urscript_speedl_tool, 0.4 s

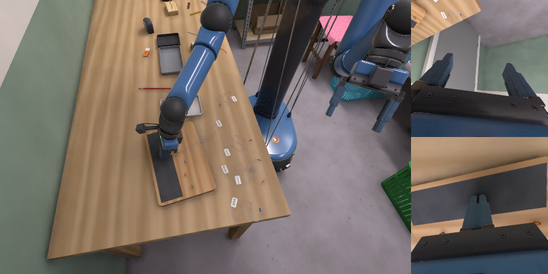R -150 706 369, -27 95 -14, -29 5 96, 3. L 351 416 312, -28 75 -60, 88 -6 -48, 94. Camera 739, 0 85 53, 100 0 0

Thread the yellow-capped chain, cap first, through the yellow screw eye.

speedl(in_tool([0.003, 0.001, 0.002, 0.00, 0.01, 0.00]), a=5) # right
rq_move(212) # right
speedl(in_tool([0.000, 0.000, 0.000, 0.00, 0.00, 0.00]), a=5) # left
rq_move(0) # left
